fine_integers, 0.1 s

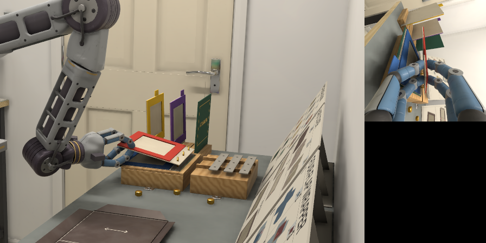R 488 -407 918, 85 -53 -5, -5 -16 99, 0, tips 19 -6 145, 18 8 146, -18 8 146, -18 -7 145. Camera -889 -939 1304, 94 26 -21, 27 -96 4
48815,-40737,91805,15438,6995,8958,0,1850,-633,14539,1842,817,14583,-1842,794,14553,-1842,-662,14528

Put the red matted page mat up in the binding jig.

48763,-40890,91555,15803,6885,9105,0,1848,2146,12745,1842,-3239,11540,-1842,-3225,11618,-1842,3226,11642
